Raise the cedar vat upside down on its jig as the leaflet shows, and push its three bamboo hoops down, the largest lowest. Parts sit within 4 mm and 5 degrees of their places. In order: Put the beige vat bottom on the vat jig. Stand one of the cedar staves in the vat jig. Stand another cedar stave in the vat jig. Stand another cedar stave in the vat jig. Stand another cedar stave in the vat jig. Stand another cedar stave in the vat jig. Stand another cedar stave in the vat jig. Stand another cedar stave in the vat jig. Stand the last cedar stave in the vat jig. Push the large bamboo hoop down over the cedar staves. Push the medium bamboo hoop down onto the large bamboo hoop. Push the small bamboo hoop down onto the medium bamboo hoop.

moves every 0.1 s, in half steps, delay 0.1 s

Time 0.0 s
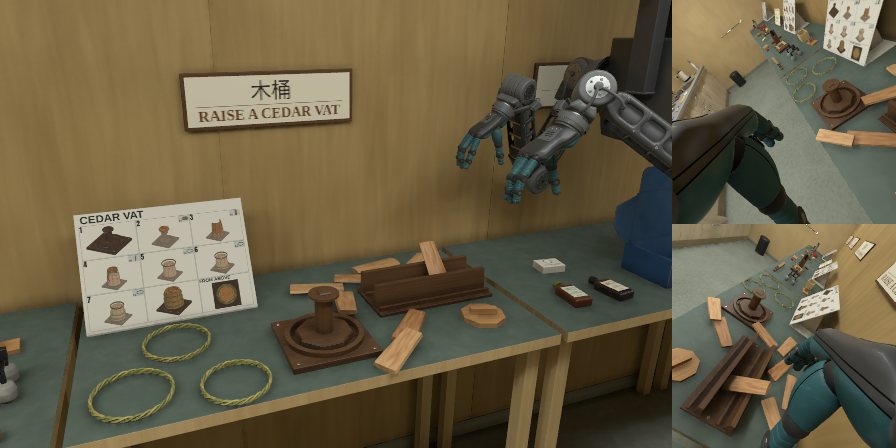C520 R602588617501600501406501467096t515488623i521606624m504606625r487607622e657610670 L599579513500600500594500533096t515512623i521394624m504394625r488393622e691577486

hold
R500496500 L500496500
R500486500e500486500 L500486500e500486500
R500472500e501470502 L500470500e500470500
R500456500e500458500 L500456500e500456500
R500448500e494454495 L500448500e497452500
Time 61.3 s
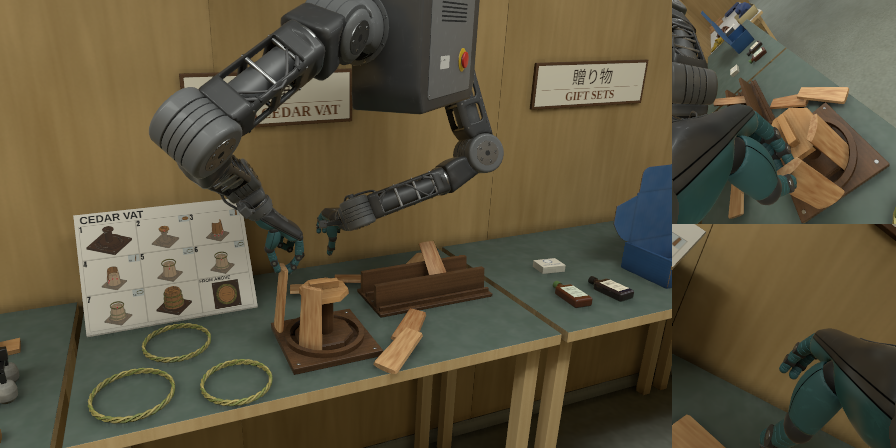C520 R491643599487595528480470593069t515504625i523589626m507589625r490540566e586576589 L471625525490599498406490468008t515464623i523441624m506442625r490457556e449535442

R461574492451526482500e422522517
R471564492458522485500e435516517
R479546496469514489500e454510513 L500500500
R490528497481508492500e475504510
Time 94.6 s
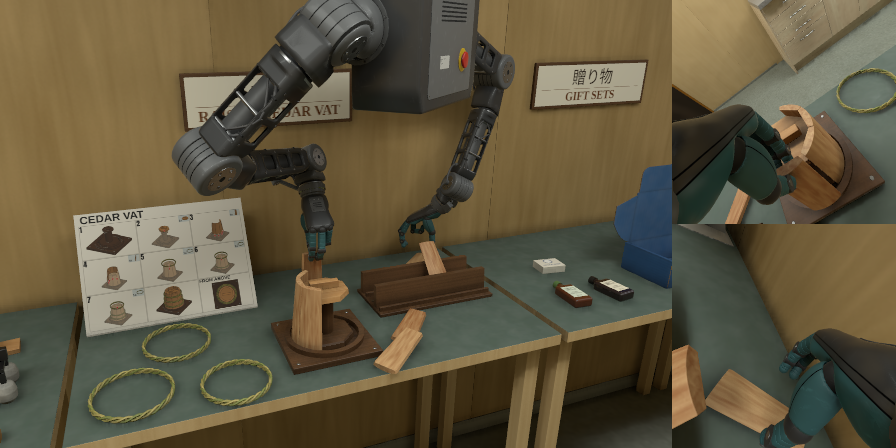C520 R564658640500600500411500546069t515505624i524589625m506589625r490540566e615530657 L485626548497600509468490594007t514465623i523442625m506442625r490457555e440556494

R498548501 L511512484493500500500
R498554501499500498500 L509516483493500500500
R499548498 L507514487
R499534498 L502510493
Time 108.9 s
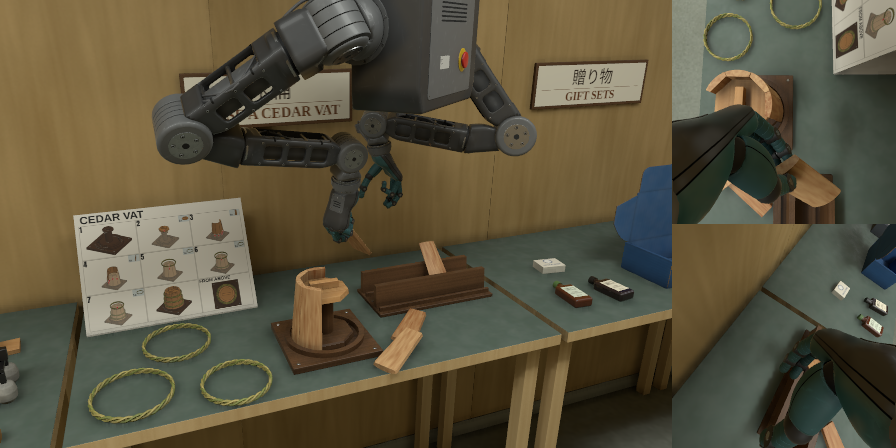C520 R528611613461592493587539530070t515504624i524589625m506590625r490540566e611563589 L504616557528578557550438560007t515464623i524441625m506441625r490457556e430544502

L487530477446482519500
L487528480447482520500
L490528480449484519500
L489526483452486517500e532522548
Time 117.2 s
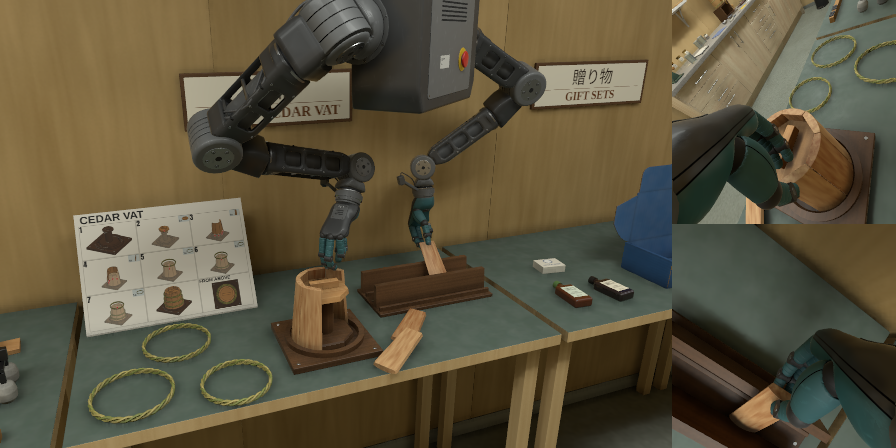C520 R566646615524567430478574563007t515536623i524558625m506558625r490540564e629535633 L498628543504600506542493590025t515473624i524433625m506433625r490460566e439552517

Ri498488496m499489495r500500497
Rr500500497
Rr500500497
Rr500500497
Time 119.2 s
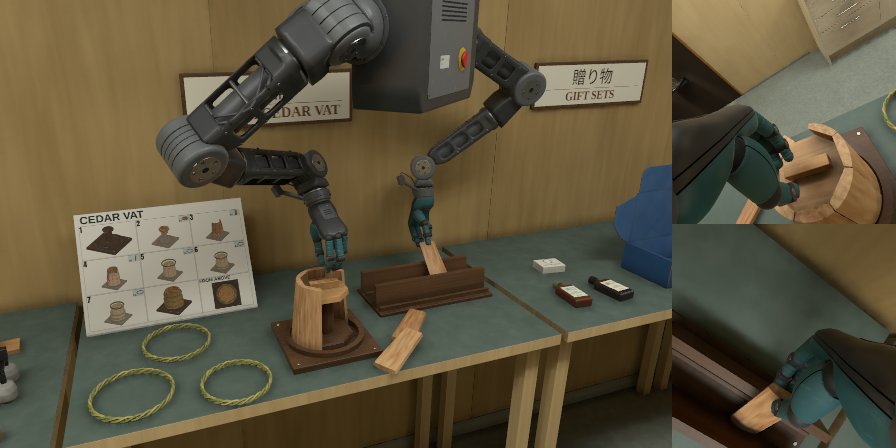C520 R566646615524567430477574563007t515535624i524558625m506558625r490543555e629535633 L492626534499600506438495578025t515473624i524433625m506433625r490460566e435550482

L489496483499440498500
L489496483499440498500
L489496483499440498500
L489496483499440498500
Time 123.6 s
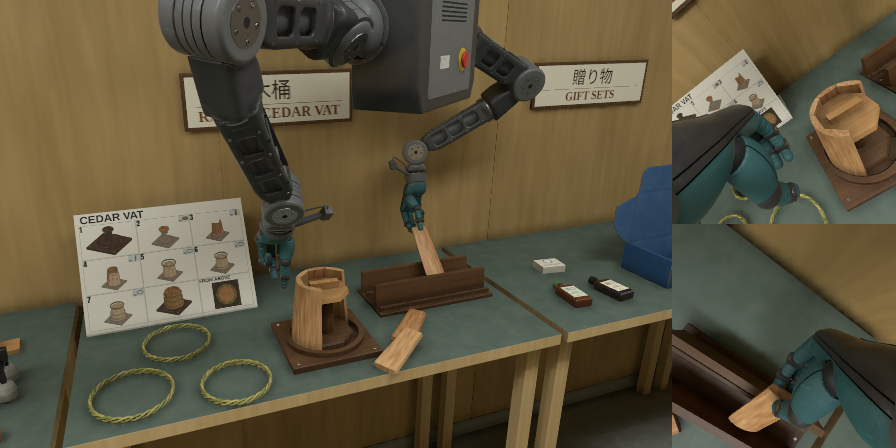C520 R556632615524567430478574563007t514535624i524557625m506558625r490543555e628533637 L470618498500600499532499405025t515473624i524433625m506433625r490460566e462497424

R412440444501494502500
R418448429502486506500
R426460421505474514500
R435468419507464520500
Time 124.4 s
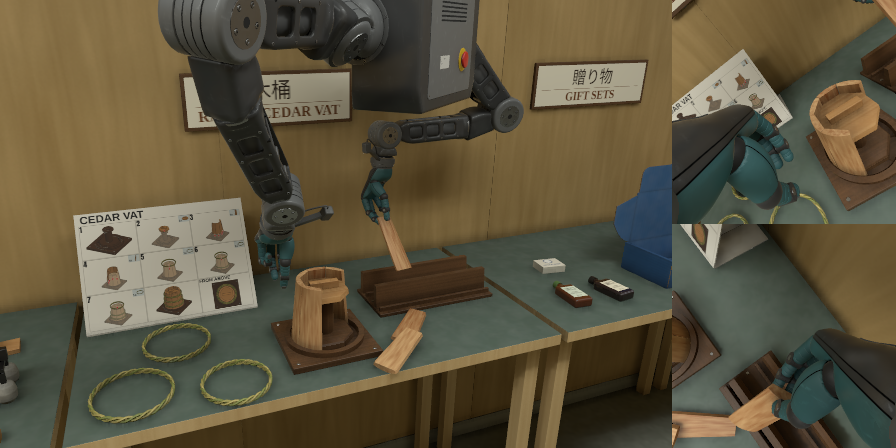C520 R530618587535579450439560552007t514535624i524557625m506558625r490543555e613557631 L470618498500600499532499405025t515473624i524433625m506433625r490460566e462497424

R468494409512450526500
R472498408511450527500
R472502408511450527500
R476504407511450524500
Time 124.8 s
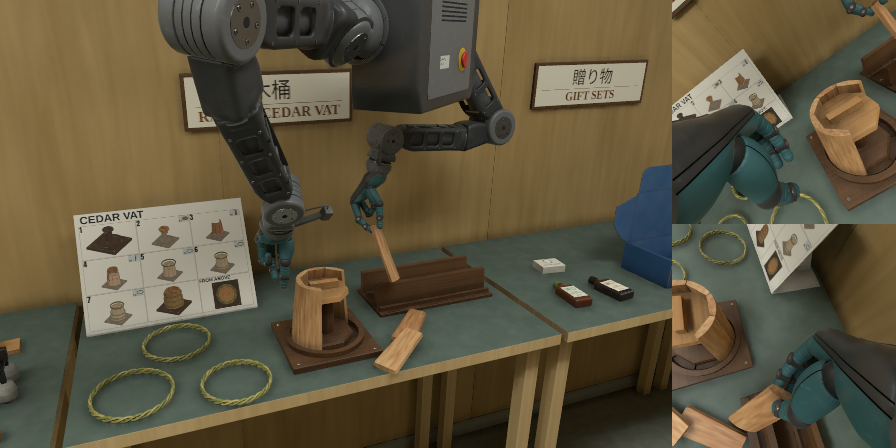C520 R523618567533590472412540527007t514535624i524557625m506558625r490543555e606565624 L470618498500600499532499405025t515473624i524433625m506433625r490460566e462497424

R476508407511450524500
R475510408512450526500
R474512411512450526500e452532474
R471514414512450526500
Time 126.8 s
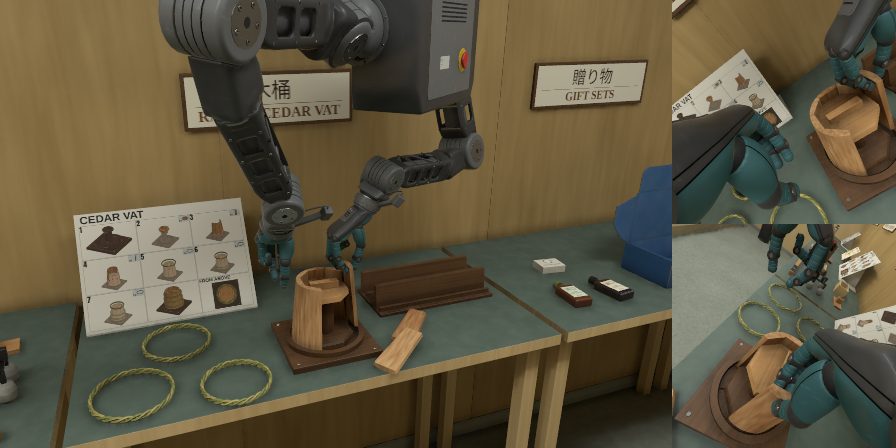C520 R507629534509600502405509470007t515535624i523557625m506558625r490543555e584578611 L470618498500600499532499405025t515473624i524433625m506433625r490460566e462497424

hold
R500502500
hold
hold
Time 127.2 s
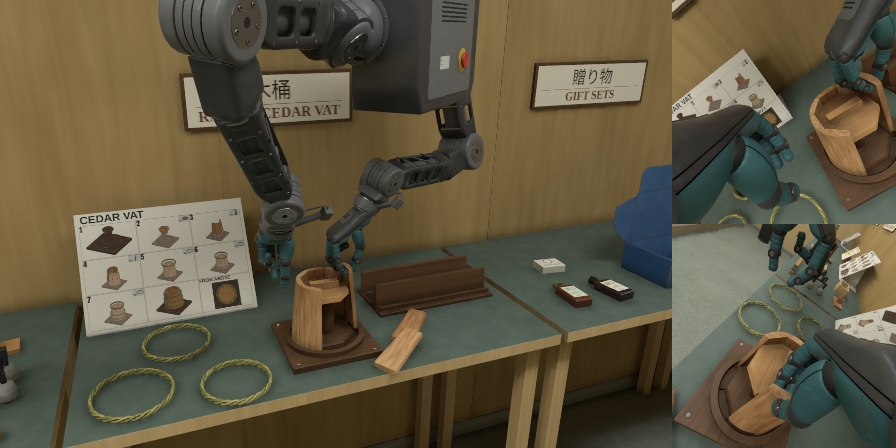C520 R507630534509600501405509470007t515535624i523557625m506558625r490543555e584578611 L470618498500600499532499405025t515473624i524433625m506433625r490460566e462497424

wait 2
R500504500501502502500
R500508500
R502510499500502500500
R500510500
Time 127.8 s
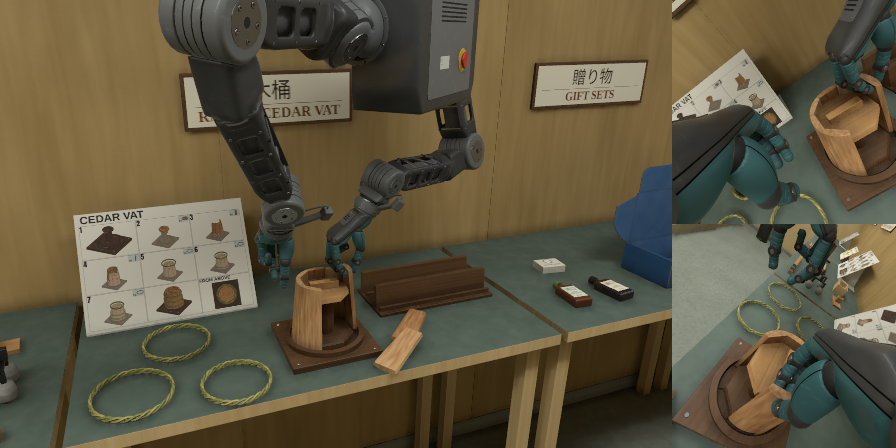C520 R507631534508600502405509471007t515535624i523557625m506558625r490543555e584578610 L470618498500600499532499405025t515473624i524433625m506433625r490460566e462497424

R500510500
R500510500
R501510502
R501510502
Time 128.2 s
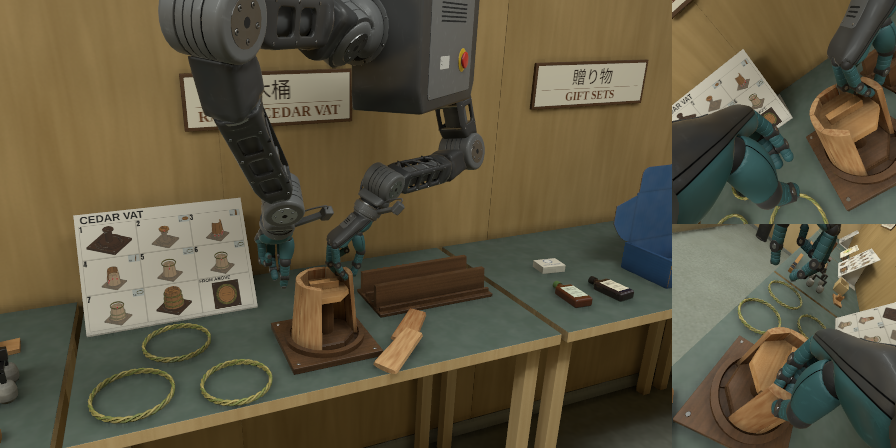C520 R507633534509600502405509471007t515535624i523557625m506558625r490543555e584578610 L470618498500600499532499405025t515473624i524433625m506433625r490460566e462497424

R501510502
R500508500
hold
R500500500
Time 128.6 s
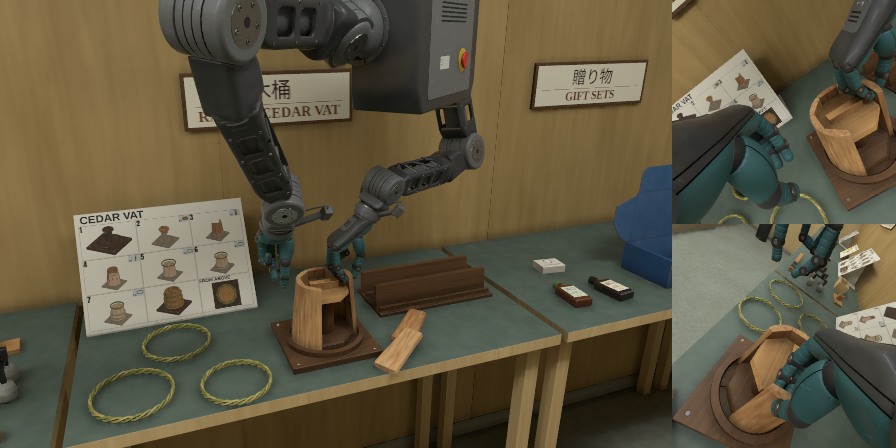C520 R507634535508600502405509471007t515535624i523557625m506557625r490543555e585578610 L470618498500600499532499405025t515473624i524433625m506433625r490460566e462497424

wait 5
R504500502t502516494i498491496m500492496
R507500502t501506499i499497499m500497499
R507500502t500499500i500501500m500501500
Rt500497500i501503500m500503500
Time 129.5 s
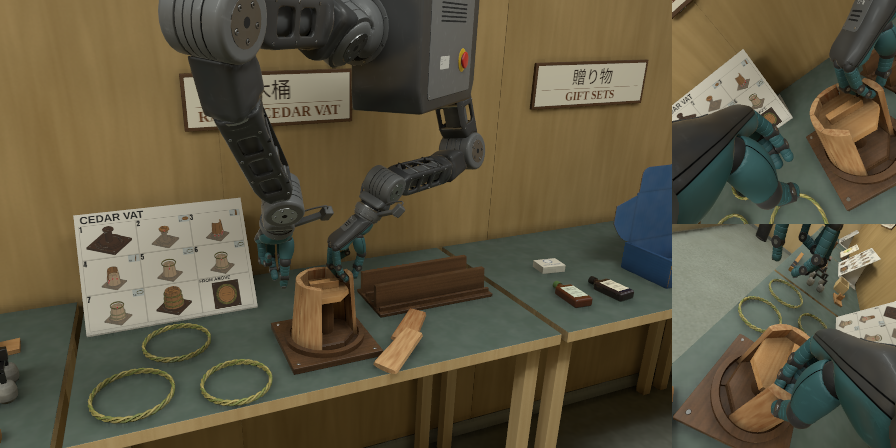C520 R508634535509600502405509471009t515533624i523558625m506558625r490543555e585577611 L470618498500600499532499405025t515473624i524433625m506433625r490460566e462497424

Rt500496500i500504500m500505500
hold
Rt500499500i500502500
hold
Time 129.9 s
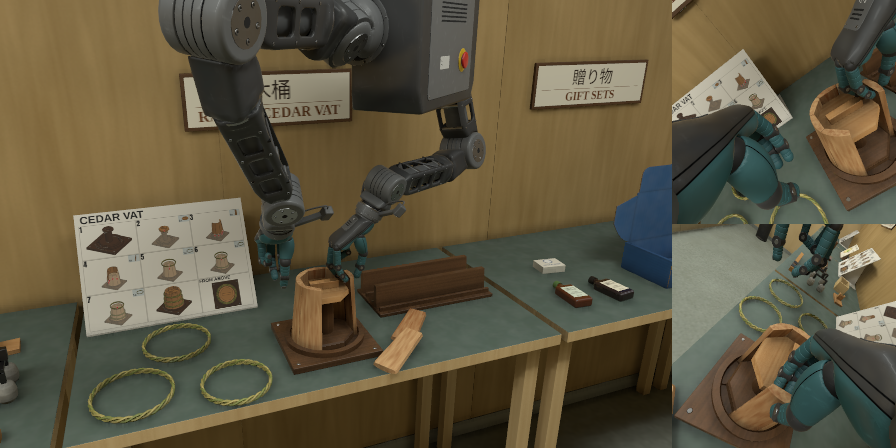C520 R508634535509600502405509471017t514530624i523562625m506562625r490543555e585577611 L470618498500600499532499405025t515473624i524433625m506433625r490460566e462497424

L508502501500498500500t500512500i500488501m500488501
L521504504500496500500t500522500i500479501m500479501
R500498500m499501500 L545508509502490499500i500482500m500481500
R500494500 L570512512503484500500
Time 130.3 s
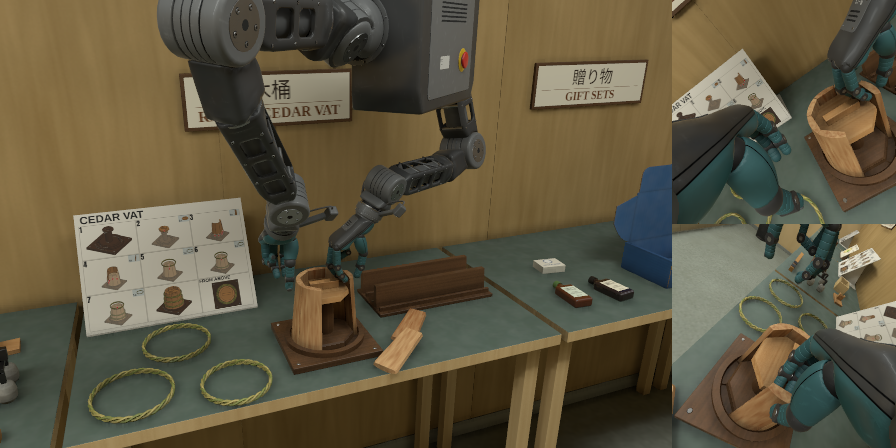C520 R508634535509600502405509471017t515530624i523562625m505563625r490543555e585577611 L476619499501600500537500407065t514493625i524413626m506413626r490460566e460499424

R500482500i500501500r500500501 L595516515503478500500
R500470500t500499500m501501500r500498505 L609516517502476499500i500499500
R499470498i500502500r500497506 L615518518502474499500e482622536
R499482498r500498507 L615522518502474499500e508636540
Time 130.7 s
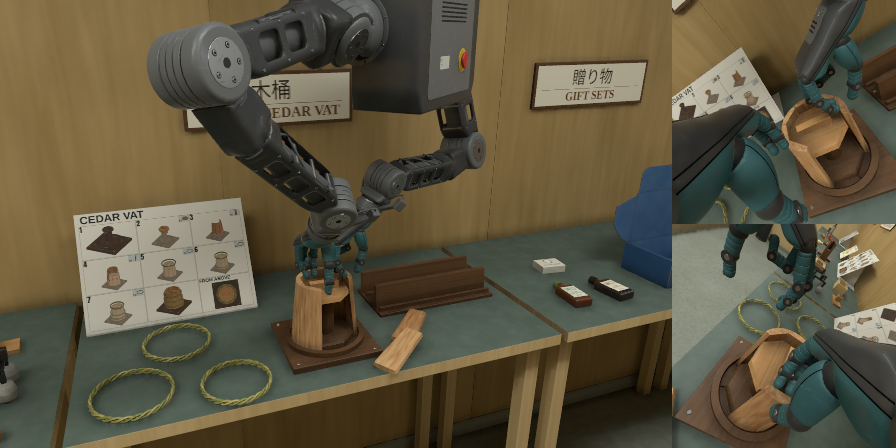C520 R508629535509600502405509471019t515530624i523563625m506564625r490541560e586577610 L494622503501600502550501413069t515495624i524412625m506411625r490460566e454518430

Rr500499505 L616528519503474500500e527644545
Rr500500504 L610532521501474502500
L607540524501474502500
L602550525502474499500
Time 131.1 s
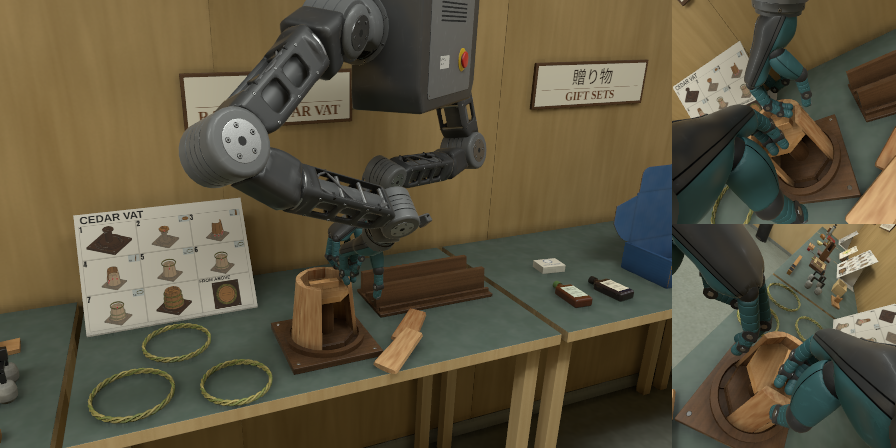C520 R508628535509600502405509471019t515529624i523564625m506564625r490540565e586577610 L517628507500600504565503424069t515495624i524412626m506411625r490460566e463546440

Ri500500501 L591564526502474499500
L576578527503474500500e584588557
L556586527503476500500e576572555
L535590526502478499500e562554551
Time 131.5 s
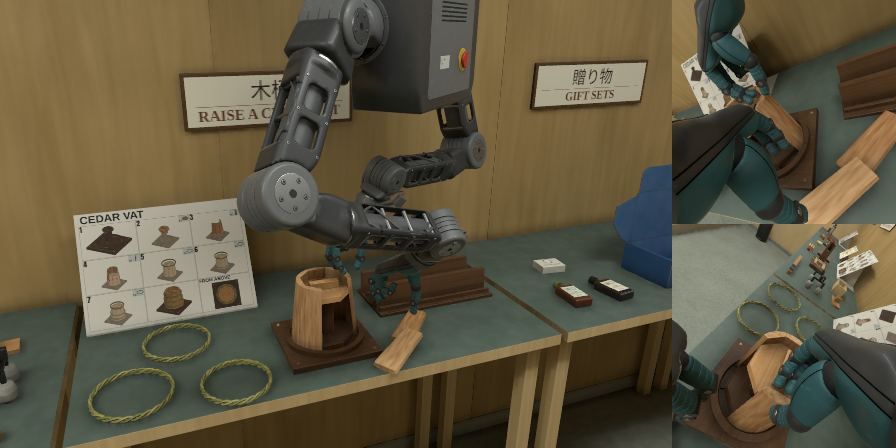C520 R508628535509600502405509471019t515529624i523564626m506564625r490540566e586577610 L534645513499600507579505439069t515495624i524412626m506411625r490460566e479564451

L515580519502480499500e545536539
L503560513502486499500
L498534507500492500500
L497514502
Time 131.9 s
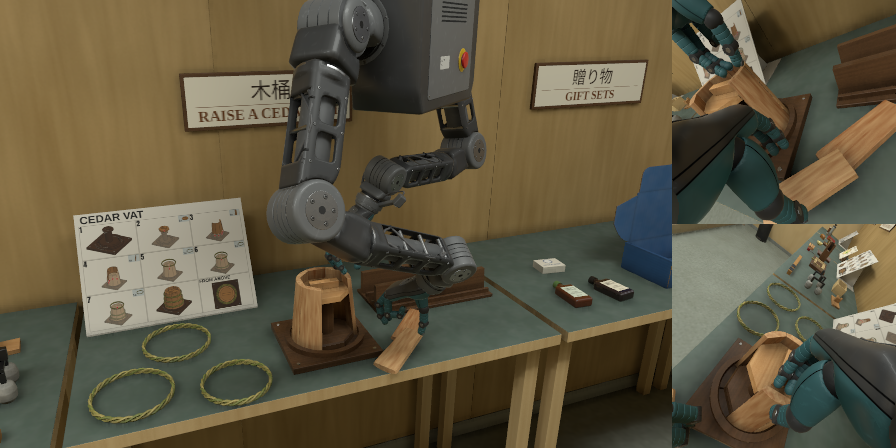C520 R508628535509600502405509471019t515529624i523564626m506564625r490540566e586577610 L535656516498600507584505446069t515495624i524412626m506411625r490460566e486570457

hold
hold
hold
L500512503501500502500
L502528506501500504500
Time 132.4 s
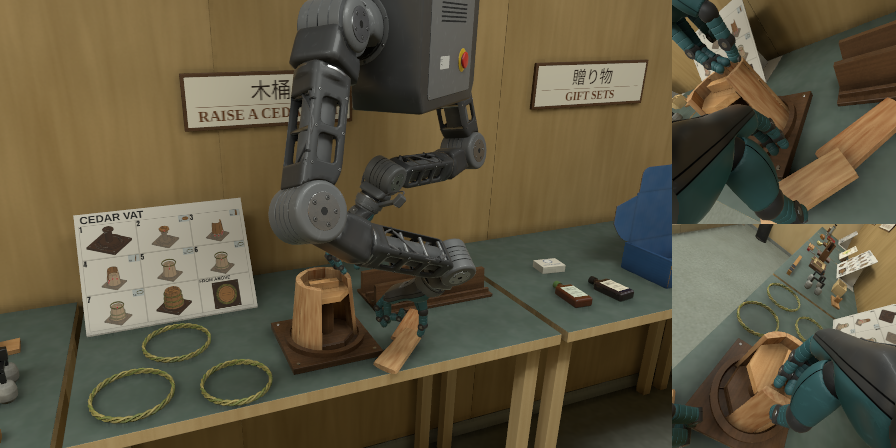C520 R508628535509600502405509471019t515529624i523564626m506564625r490540566e586577610 L535657516498600507584505446069t515495624i524412626m506411625r490460566e487570457

L503546508500500507500
L503552508
L501546504500500503500
L500532503
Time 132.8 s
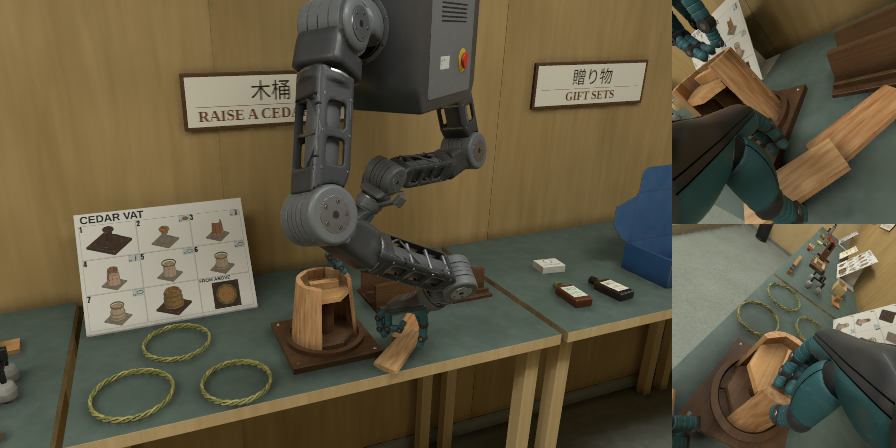C520 R508628535509600502405509471019t515529624i523564626m506564625r490540566e586577610 L535666517494600507584509447069t515495624i524412626m506411625r490460566e492573462

L500516500
L500506500
hold
hold
hold
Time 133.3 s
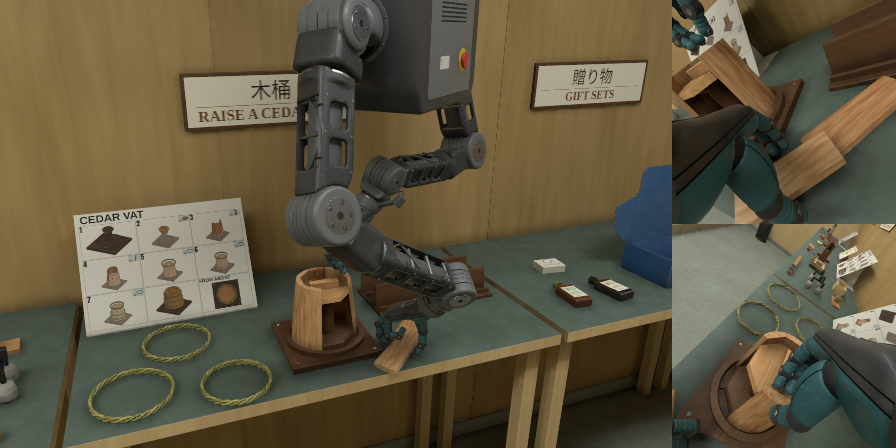C520 R508628535509600502405509471019t515529624i523564626m506564625r490540566e586577610 L535668517494600507584509446069t515495624i524412626m506411625r490460566e493573462

L500502500
L500506500
L500510500
L500510500
L500510500
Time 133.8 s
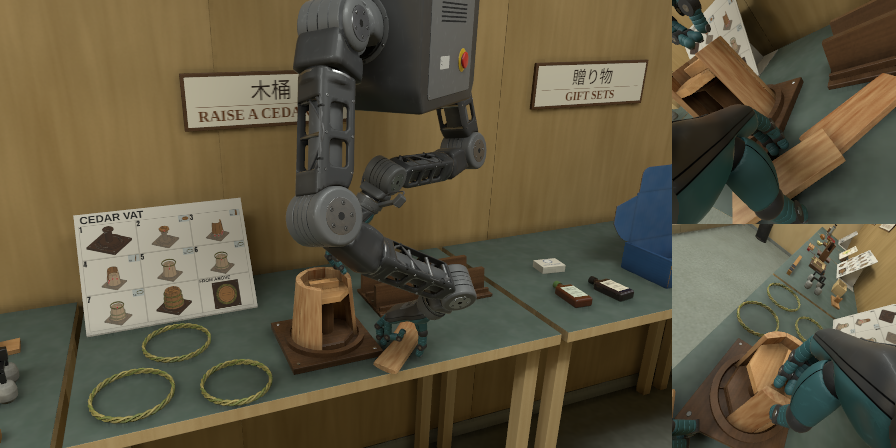C520 R508628535509600502405509471019t515529624i523564626m506564625r490540566e586577610 L535670517494600507584509446069t515495624i524412626m506411625r490460566e493574463

L500510500
L500500500
Lt501500500
hold
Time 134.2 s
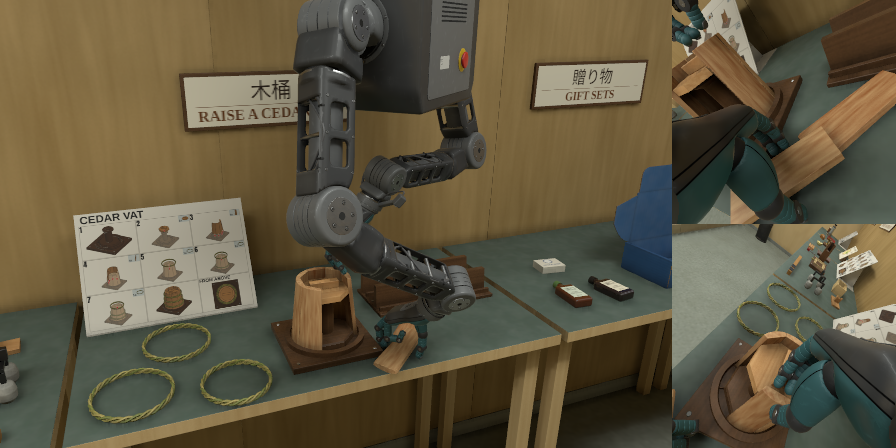C520 R508628535509600502405509471019t515529624i523564626m506564625r490540566e586577610 L535670517495600507584508446069t515495624i524412626m506411625r490460566e493574463

hold
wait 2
L500502500501498502500
L500502500502498503500t501495500i500504500m500505500
hold
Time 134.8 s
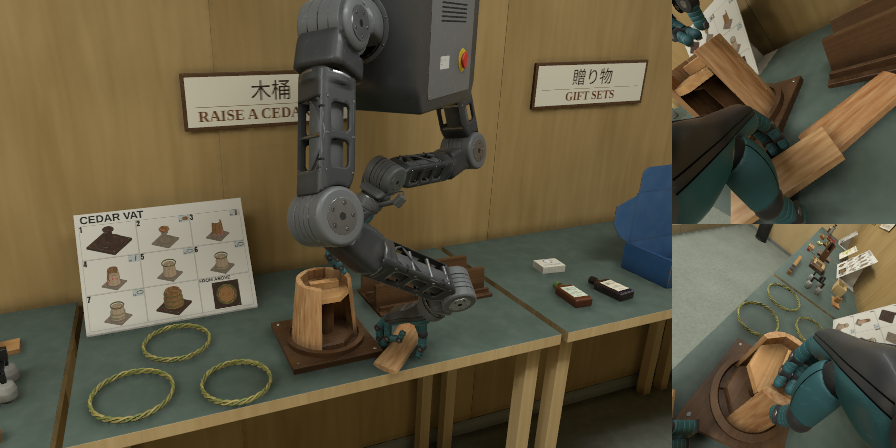C520 R508628535509600502405509471019t515529624i523564626m506564625r490540566e586577610 L535670517494600508584509447067t514495624i524413626m506412625r490460566e494574463

Lt501495500i500504500m500505500
Lt500495500i500505500m500505500
Lt500494500m500505500
L498502501i500505500m500505500
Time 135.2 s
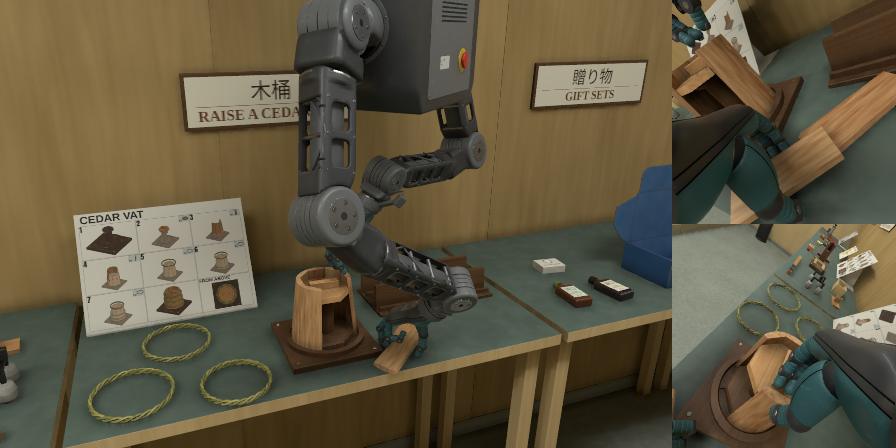C520 R508628535509600502405509471019t515529624i523564626m506564625r490540566e586577610 L535670517494599508584510447056t515491624i524419626m506420625r490460566e494574463

Lt500494500i500505500m500505500
Li500505500m500505500
Lt500495500i500505500m500505500
Lt500499500i500505500m500500499
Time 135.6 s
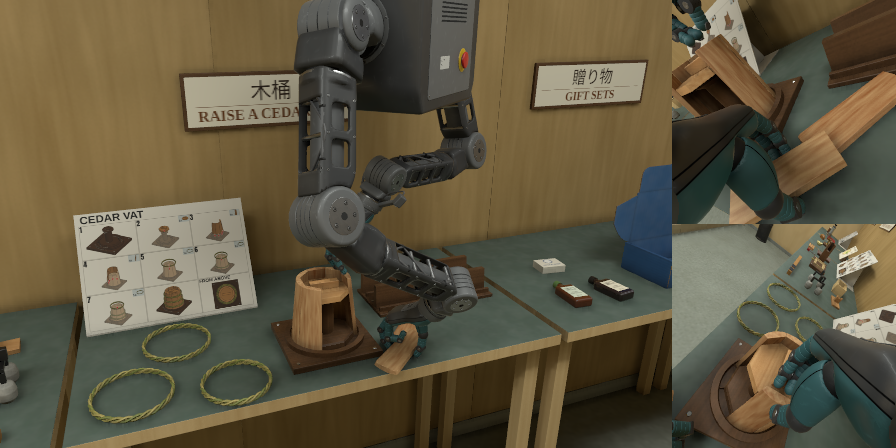C520 R508628535509600502405509471019t515529624i523564626m506564625r490540566e586577610 L535670517494599508584510447050t515489624i524425626m506424626r490460566e494574463

Li500506500m500499500
Lt501496500i500501499m500503499
Lt501490500i500502499m500505499r500500499
Lt501486499i499504499m500507499r500500497
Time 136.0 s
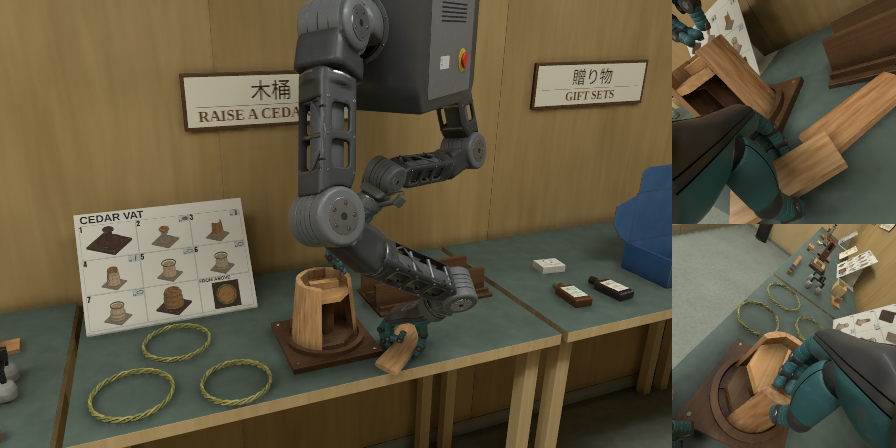C520 R508628535509600502405509471019t515529624i523564626m506564625r490540566e586577610 L535670517494599508584510447044t515486624i524427625m506427625r490460565e494574463

Li499505499
L498502501t500490498i499507499m500506499r500500497
Lt501491499i500508499r500500497
Lt500492499m500504499
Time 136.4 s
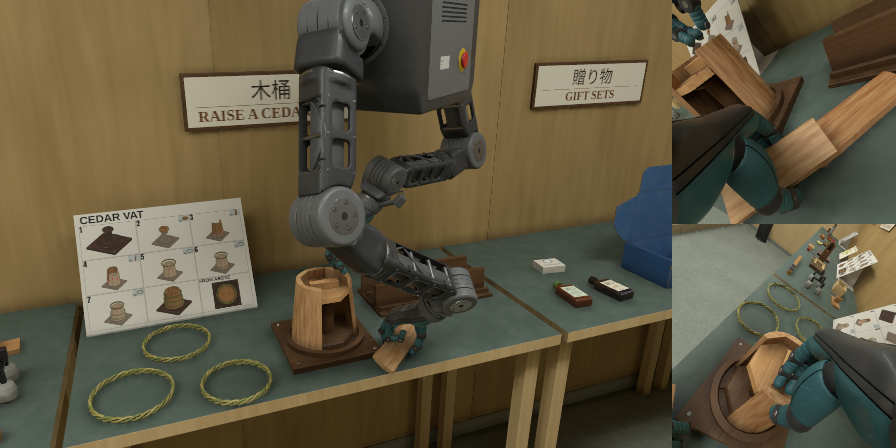C520 R508628535509600502405509471019t515529624i523564626m506564625r490540566e586577610 L535671517493599508584510447029t515477623i523433624m506433624r490460561e494574463

Lt500493499i500504500m500504500r500500497
Lt500492499i500504500
L500498500t501492499i499505500m500503500r500499497
L500496500t501491499i499506500m500503500
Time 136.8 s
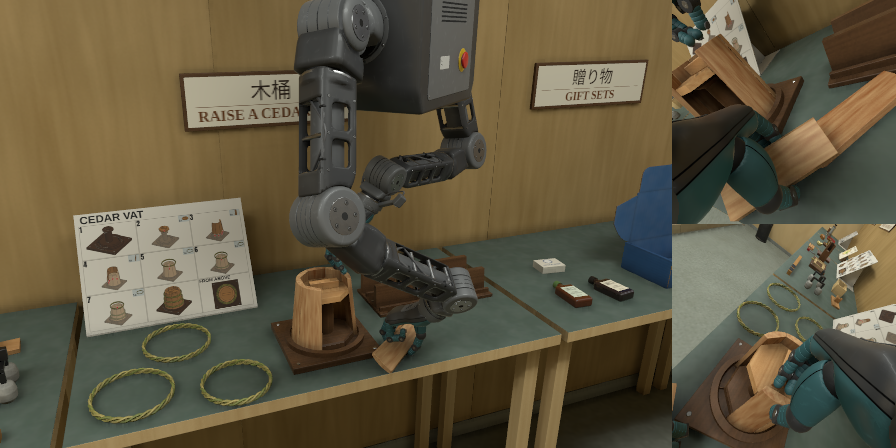C520 R508628535509600502405509471019t515529624i523564626m506564625r490540566e586577610 L535670517493599508584510447023t515474624i523435625m506438623r490459557e494574463

L500488500t502491499i499506499m500503500
L500480500t502491498i500506499m500503500r500499499
L500472500t501491498i500506499m500503500
L500464500i500505500m500503500r500498499
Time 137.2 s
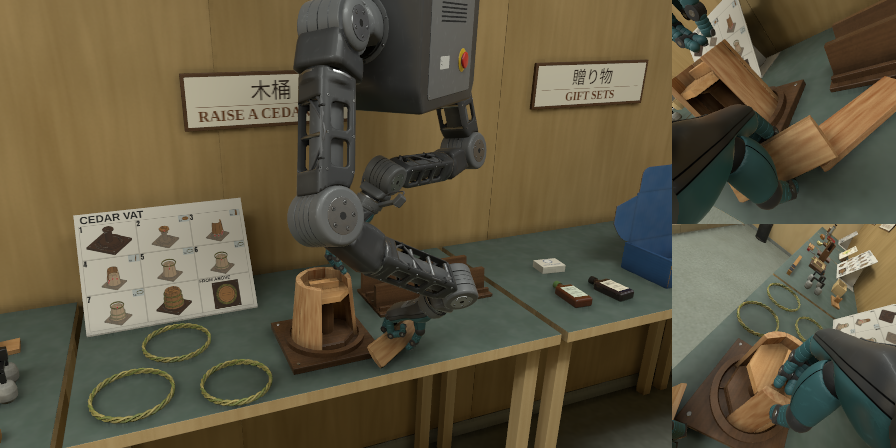C520 R508628535509600502405509471019t515529624i523564626m506564625r490540566e586577610 L535667517493599508584510447011t516467622i523441624m506441624r490458556e493573462

L500458500m500504499
L500456500t500496500i500503500m499505499
L500464497t500495499
L500474500t500496500
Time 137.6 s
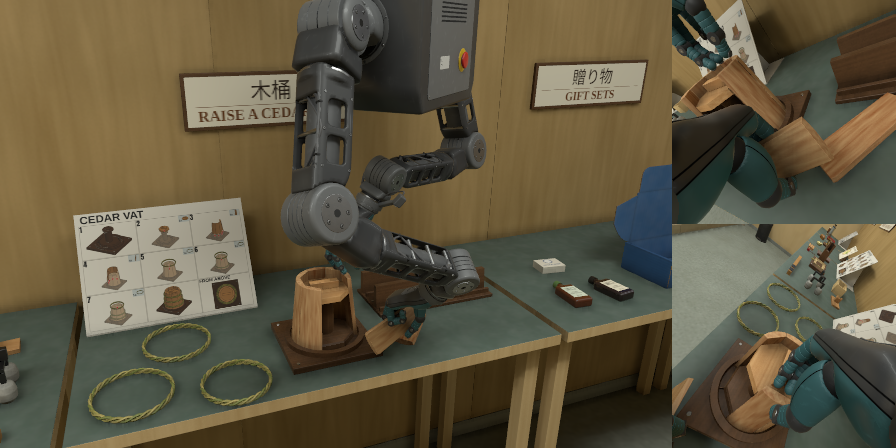C520 R508628535509600502405509471019t515529624i523564626m506564625r490540566e586577610 L535658517493599508584510447007t515466623i523445624m506443624r490457555e491571458

L500486500t500497500m500504499
hold
Lt501496499i500502500m500505498
hold
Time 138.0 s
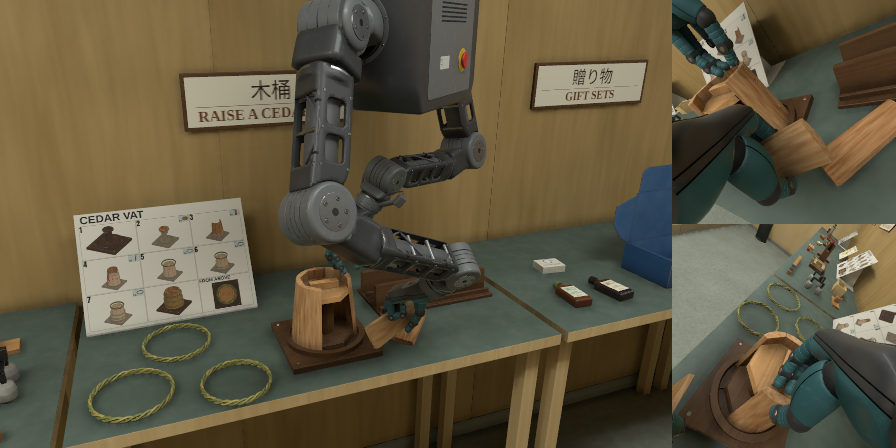C520 R508628535509600502405509471019t515529624i523564626m506564625r490540566e586577610 L535657517493599508584510447007t515466623i523445625m506443625r490457555e491571457

Lt501495499m500505498
Rt500497501i500503500m500503501 Lr500500501
R498494501499496506500 L500496500
R496488505497492512500m500503500 L500494500
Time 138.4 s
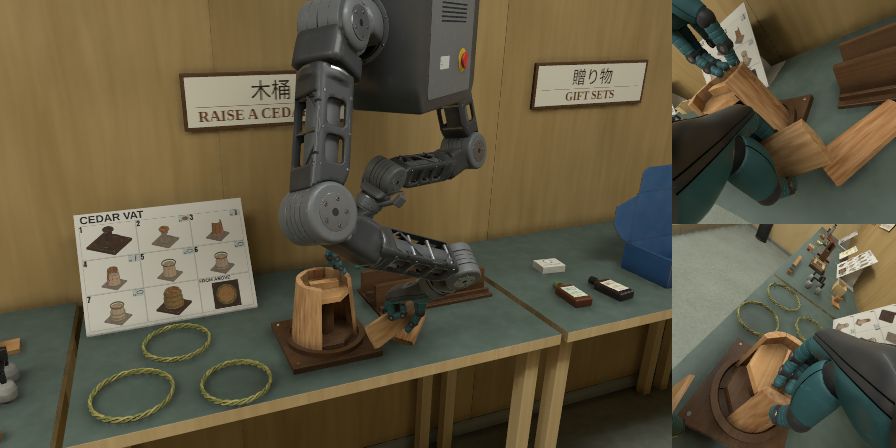C520 R508628535508600501405508470024t514527625i523566626m506566626r490540566e586577611 L535657517493599508584510447006t515466624i523446625m507443625r490457556e491571457

R491480512494484525500t501499500 L500488500e493500500
R487476515490478536500 L500480500
R477474520489474544500 L498474501
R473478524487474545500 L500470500
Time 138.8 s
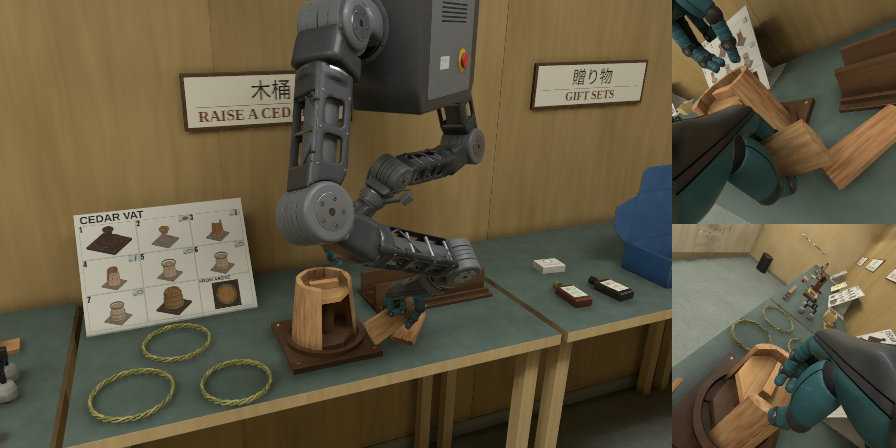C520 R503623538481598494412481456026t515526625i523567626m506568625r490540566e587575622 L535652517493599508584510447006t515466624i523446625m507443625r490457556e489570456

R468484527488472547500 L497466500497500500500
R468488530487472548500 L491458502496498498500
R465492530487472548500 L480436507490498497500
R464496528487472548500 L470414510488498497500e469480479
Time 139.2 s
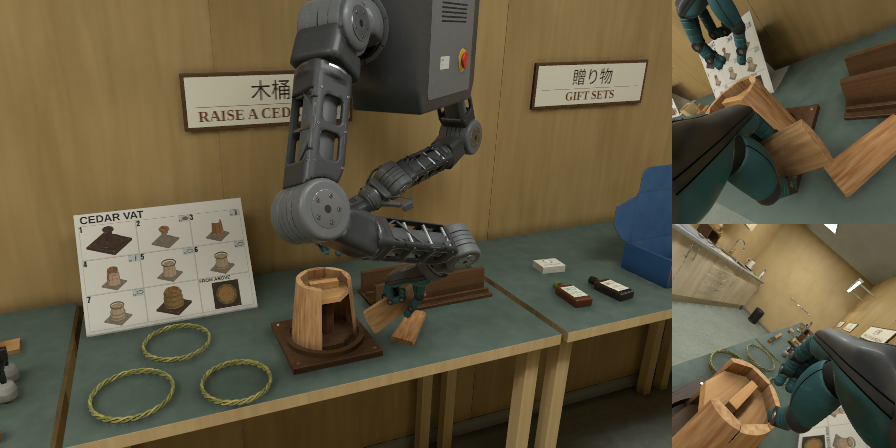C520 R496620543456588481430454445026t515526625i523567626m506568625r490540566e589570634 L534644517494600505585507448006t515466624i523446625m507443625r490457556e487568453

R461498528487470548500 L454398515484496495500e460478481
R465504530488470547500 L439398519484496495500t502494498i499502499m499506497e458478482
R466508531490470546500 L423408524484496495500t502493498m499507497e456478486
R465508530488472547500 L411422526484496495500t502492498e453478491
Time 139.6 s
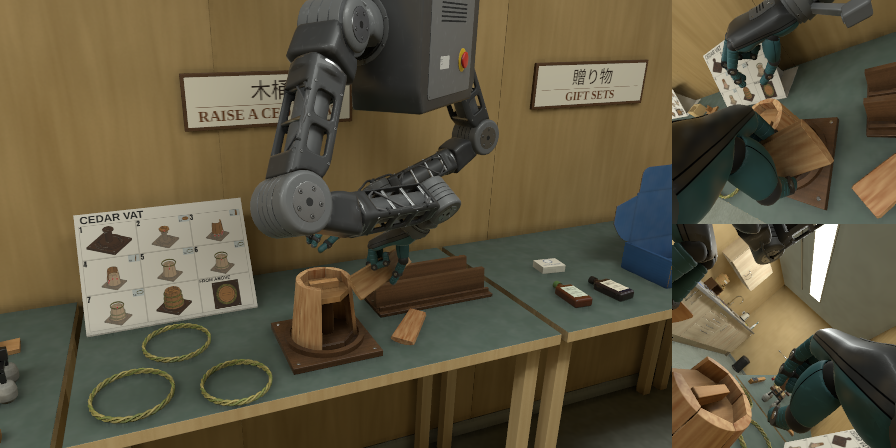C520 R487620548435565461466429438026t515526625i523567626m506568625r490540566e599570621 L520622521499600492586497450005t515465623i523447624m506444625r490457556e478563449

R457506533487472548500 L398440531484496495500e449480499
R458506530487472548500 L390454534485496497500r499500500e447482503
R458506530487470548500 L384472536485496497500t502493498e445482510
R458506530488470547500 L382486538484496495500e444482516
